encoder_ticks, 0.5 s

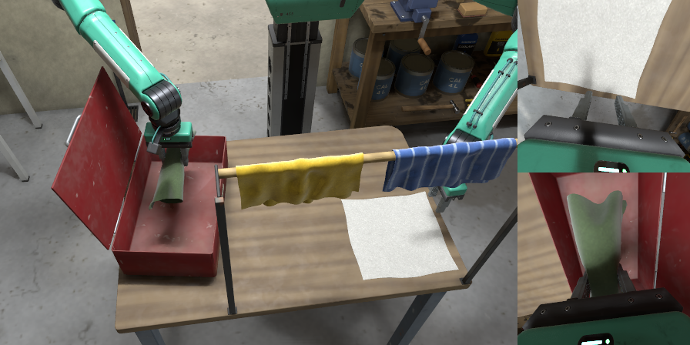R joints 97 74 -120 111 -97 67 46, 482 -437 201, 0 1 -100, -14 -99 -1, 44. L joints 84 36 -118 82 88 -58 -42, 631 252 95, 1 1 -100, -100 0 -1, 44. Torso joints 809. Base. Camera 1288 -324 1091, -63 9 -77, 14 99 0
3148,2894,687,3315,944,2816,2567,44,3002,2456,702,2984,3048,1389,1576,44,809,0,0,2048

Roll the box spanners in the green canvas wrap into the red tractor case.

3094,2875,677,3281,914,2757,2588,38,3002,2457,702,2985,3047,1390,1576,44,809,0,0,2048
